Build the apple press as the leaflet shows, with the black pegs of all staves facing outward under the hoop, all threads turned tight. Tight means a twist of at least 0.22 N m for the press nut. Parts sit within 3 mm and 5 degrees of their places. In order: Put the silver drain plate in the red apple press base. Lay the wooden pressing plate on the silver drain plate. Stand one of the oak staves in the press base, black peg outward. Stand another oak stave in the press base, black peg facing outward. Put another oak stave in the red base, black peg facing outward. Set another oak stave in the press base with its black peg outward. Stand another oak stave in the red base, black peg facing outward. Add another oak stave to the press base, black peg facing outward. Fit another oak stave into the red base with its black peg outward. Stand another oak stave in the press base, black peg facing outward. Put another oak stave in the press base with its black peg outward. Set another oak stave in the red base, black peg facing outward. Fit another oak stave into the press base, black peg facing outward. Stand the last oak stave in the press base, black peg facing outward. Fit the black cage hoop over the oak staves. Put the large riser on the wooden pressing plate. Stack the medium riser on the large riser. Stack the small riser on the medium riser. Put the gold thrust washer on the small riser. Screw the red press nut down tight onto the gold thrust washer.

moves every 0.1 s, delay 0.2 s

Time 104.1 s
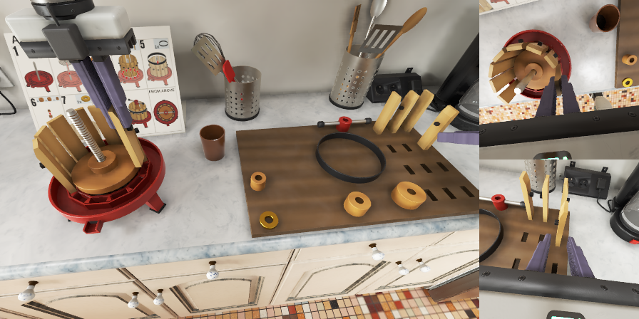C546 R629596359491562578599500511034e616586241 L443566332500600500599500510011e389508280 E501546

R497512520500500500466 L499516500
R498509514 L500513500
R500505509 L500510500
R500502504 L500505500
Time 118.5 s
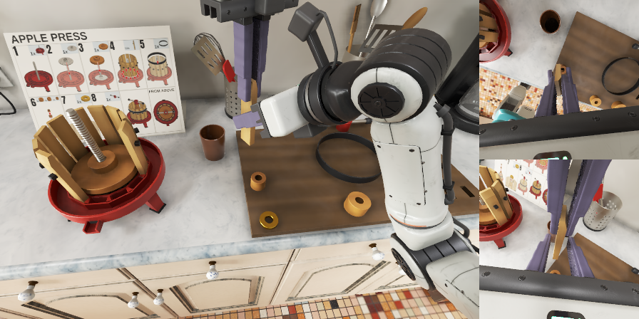C546 R500568339454562563580500559034e569589282 L500554338500600500580500560011e442499292 E501546

R539506491500503500500e544499484 L476502502500518500500
R551510504500505500500e551499476 L470503493500527500500
R558514518500508500500e546501471 L466504486500535500500
R561515525499509500500e538504469 L463505483500538500500
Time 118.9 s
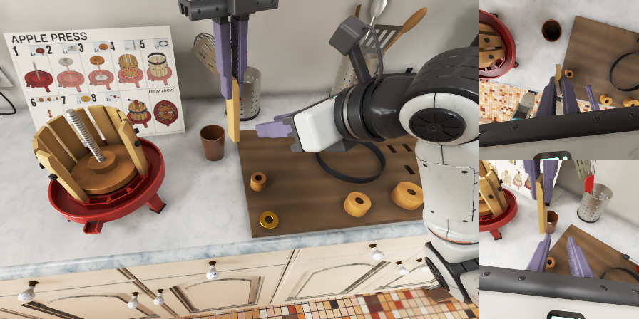C546 R510569335455562565582500557034e581589278 L493555340500600500588500547011e436500293 E501546

R562515525500508500500e531503469 L463505483499538500500
R563515525500509500500 L463505483499539501500
R563515525500509500500 L463504483500539501500
R563515525500509500500 L462504483499539500500e462508488
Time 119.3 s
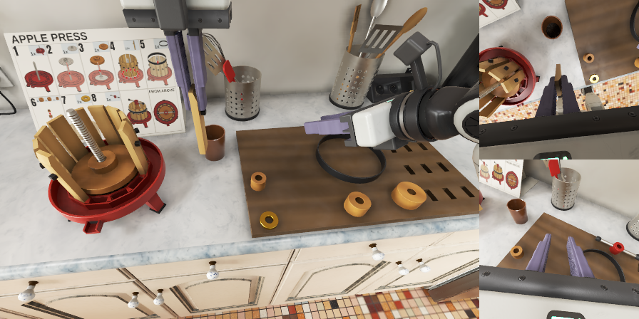C546 R536575344463562569588500547034e599590264 L478557334501600500600499495011e416501291 E501546

R563515524500509499500 L462505484499539500500e464509486
R563515524500509499500 L463505483499539501500
R563516524500509500500 L464505483500539501500
R563516524501510500500 L464504484500538500500
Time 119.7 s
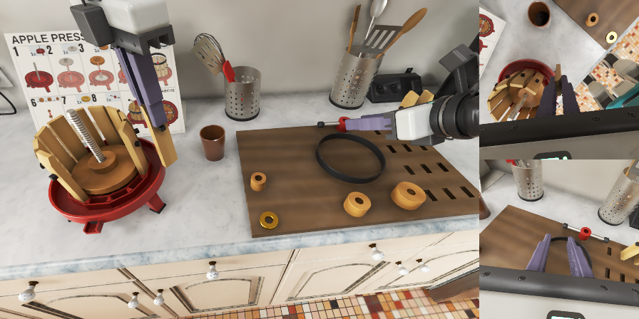C546 R567583356473562574594500534034e607589254 L459560325500600500575500434011e399505285 E501546

R562515524501509499500 L465505484499536500500
R559514524500509499500 L467504485499531501500
R555513522500509500500e500496507 L469504486499525501500
R546511518500507500500e499497508 L470504487499515501500
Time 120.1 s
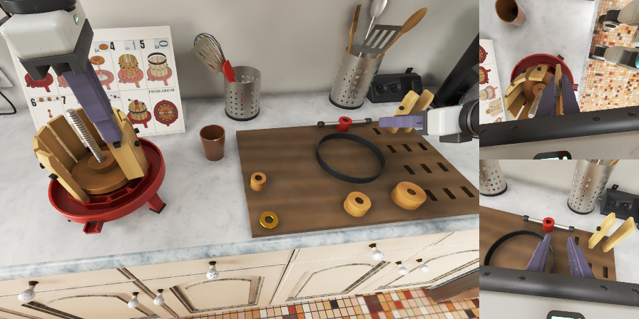C546 R595589366483562577598500522034e611587250 L444562318501600500529500404011e385512278 E501546

R535509514500505499500 L471504487500506500500
R524505510500504499500 L478502490
R514503506 L487501494
R506502503 L495501497
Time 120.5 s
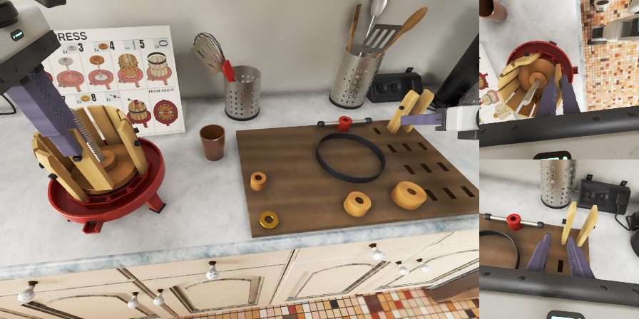C546 R612593373489562578599500514034e612585253 L432563313500600500510500401011e375517269 E501546

R502501501500501500500 L499500499
hold
hold
R499503505 L494503501
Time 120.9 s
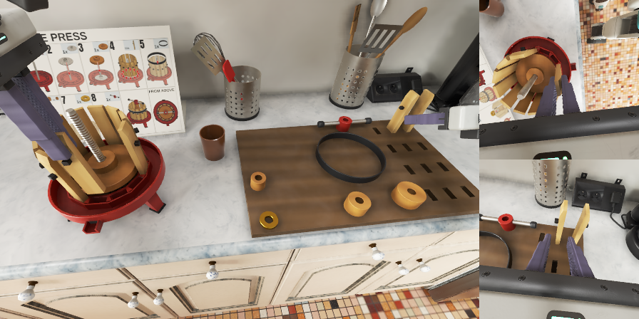C546 R616594374491562578599500511034e612584255 L429563311500600500510500401011e373519266 E501546

R498506511 L490507502499501500500
R497510518500499500500 L492515502e495505495
R497514523 L496520501e496505496
R497515524 L499520500e497505497
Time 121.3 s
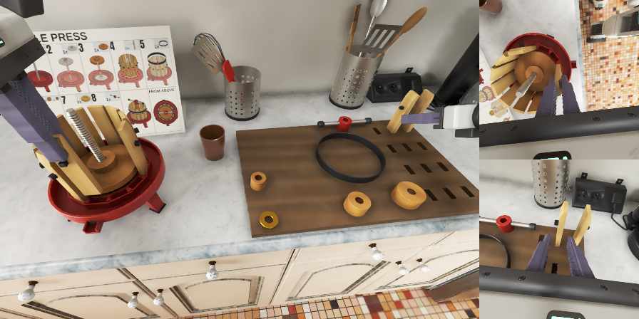C546 R616596378491562578599500511034e611584256 L426566312500600499510499400011e372520265 E501546

R497513520501500499466 L500517500
R498508514 L500513500
R499505509500500500500 L500509500
L500505500
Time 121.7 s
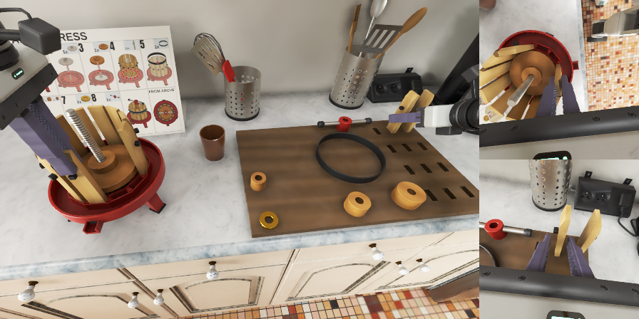C546 R614601386490562578599500512034e606583264 L425573312500600499509499400011e370522264 E501546

hold
hold
hold
hold
R500492500 L500501500500500500516
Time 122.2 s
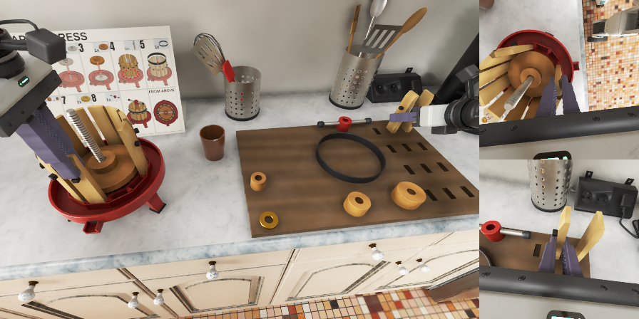C546 R614603389490561578599500512011e605583266 L425576312500600499509499400011e370523264 E501546

R499482500
R496470500
R490463499 L500500500
R476470498 L500494500
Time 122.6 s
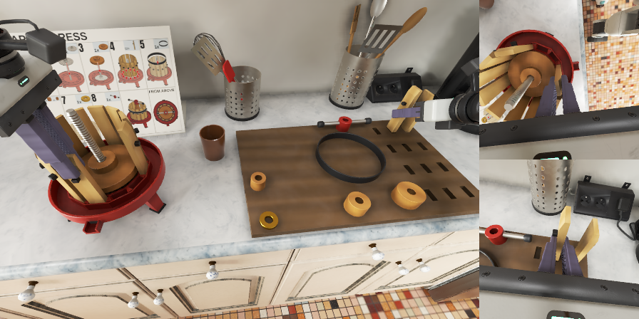C546 R614598389490562578599500512011e605582266 L425575312500600499509499400011e370523264 E501546

R460483495 L500485500
R446493492500498500500 L500470501
R438496489500494500500 L502460501
R435497483500487501500 L511460503
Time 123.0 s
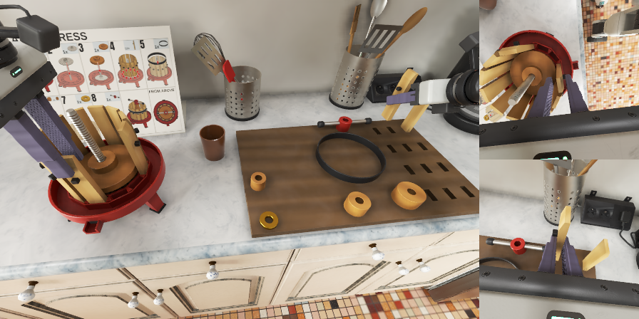C546 R601587387491562578599500512011e605580268 L425571312500600499509499400027e371522264 E501546

R435496476500480501500 L523468507500501500509e520475516
R435496471500475500500 L539481513500502501500e528475523
R435496469500472500500 L551493517500503500500e536480531
R436496468499471501500 L557499520500504500500
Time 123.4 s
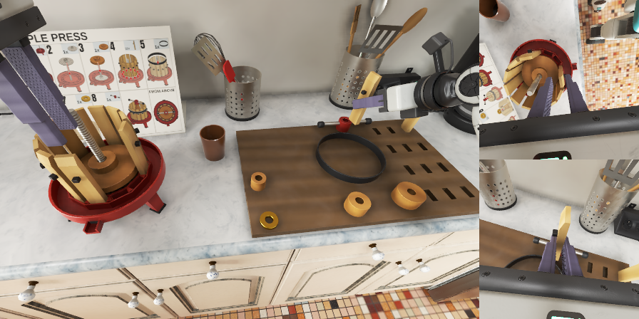C546 R573585378474561574594500533011e602585267 L433555314500600499508499400027e376514268 E501546

R436496467499471501500 L558500520501504500500
R436495466500471501500 L559501519501503499500
R437495466500471501500e484501513 L559501519501503499500
R437495465500471500500e480500517 L558500520501503499500
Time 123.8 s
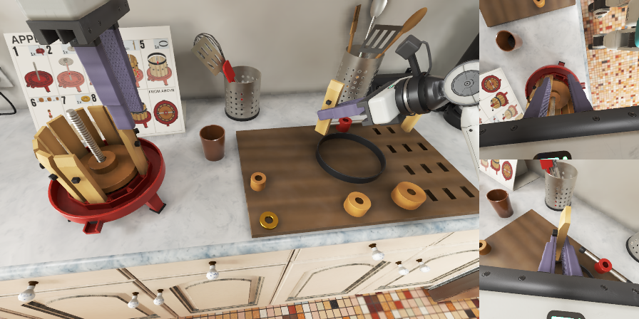C546 R545584364446562557573500569011e600586268 L457555323499600499503499400036e394507282 E501546

R438495465500471500500 L557500521501504499500
R442495467500473501500 L554500519
R448495469500475501500 L549501517501503500500
R457496473500479500500 L540500514501503500500
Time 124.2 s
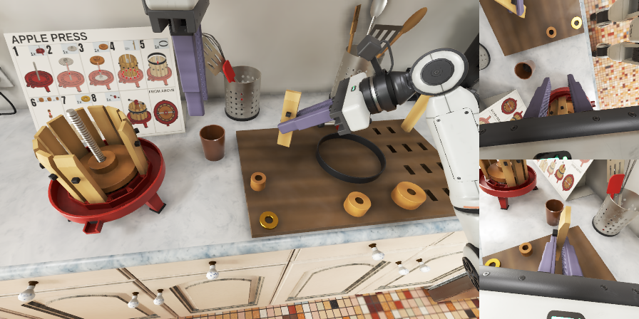C546 R517581349427562529537500593011e592586274 L482555331500600499498499400036e417505293 E501546

R467497479500484500500 L530500511501502499500
R477498487500490500500 L520500508501501499500
R486499492500494500500 L512500505
R494499496 L505500502
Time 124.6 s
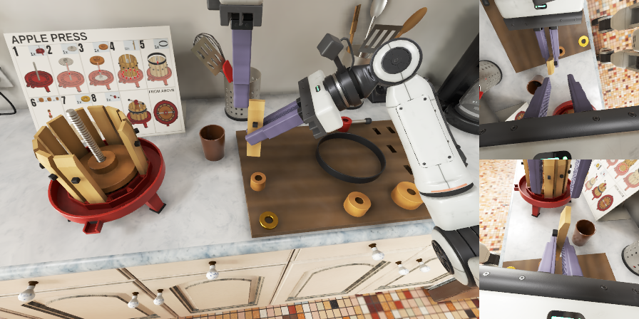C546 R500580339422562507509500600011e583584281 L498555336500600499495499400036e437505295 E501546

R499500499500499501500 L501500501
hold
hold
R500493501
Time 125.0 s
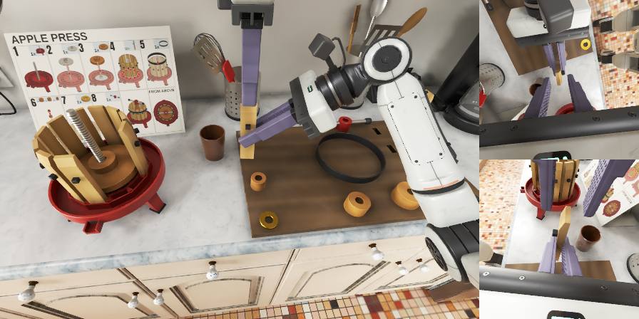C546 R498580337421561504505500600011e581584283 L501555337500600500495500400036e441506296 E501546

R500485500500500499500 L500500500
R500478500
R500475500
R500479500
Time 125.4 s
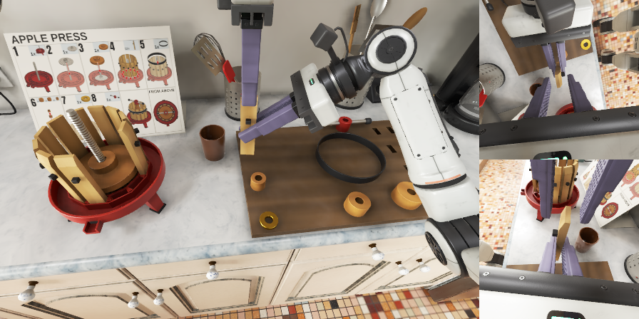C546 R498576337421562504505500600011e580582284 L501555337500600500495500400036e441506295 E501546

R501487500 L500500500500500500464
R500494500
hold
hold
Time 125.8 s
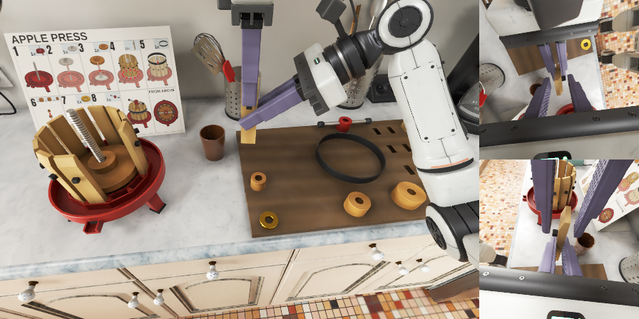C546 R498568337422562504505500600011e580577287 L501555337500600500495500400036e441506295 E501546

R500500500
hold
R500500500499500500523
hold
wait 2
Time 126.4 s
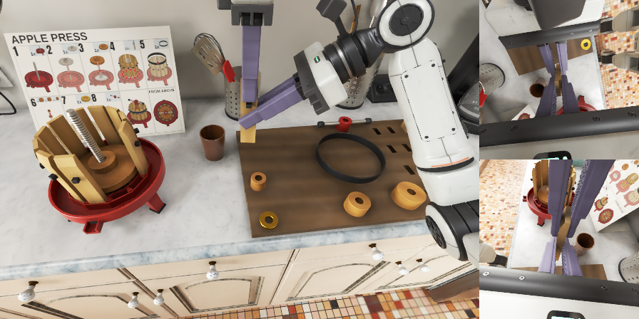C546 R498568337422562504505500600011e580577288 L501555337500600500495500400011e441506296 E501546

hold
hold
R502500500 L499500500
R509500499 L492500500
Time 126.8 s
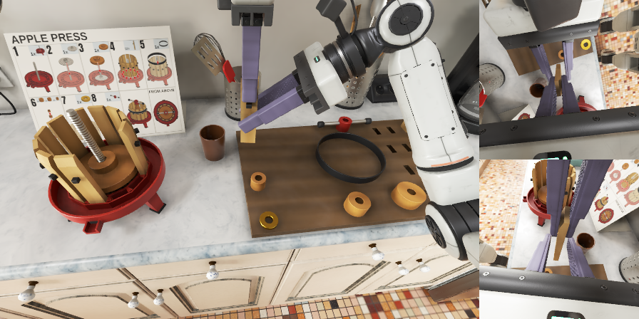C546 R498568337422562504505501600034e580577288 L501555337500600500495500400011e441506296 E501546

R519501500500501500500 L482500499500499500500
R536504504500505500500 L467502494500492500500e463496497
R551507509500510500500 L453505488500485500500e448496494
R560510515500516500500 L444508482499480500500e438499489
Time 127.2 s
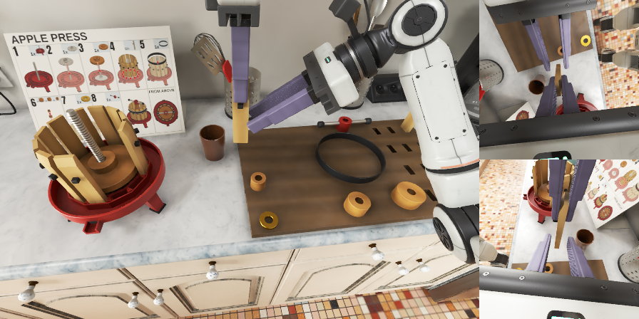C546 R504568338421562505507501600034e582577286 L495555337500600500497500400011e437506296 E501546

R563513521500520500500 L440509478499476500500e437501483
R565515523500522500500 L439509477499474500500e440503478
R566515524500523499500 L439509477499475500500e444506474
R566515524500523499500 L442508479499477501500e450508472
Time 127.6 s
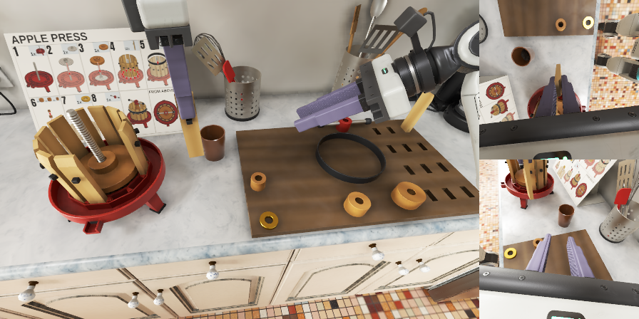C546 R530573345425561525532501595034e596581276 L471559329501600501529501404011e411505291 E501546

R566515523500523500500 L446508480499481501500e457509472
R567515523500523500500e514505477 L456507484499488501500
R567515523500523499500 L465506487
R568516523500523499500 L476503492499499501500
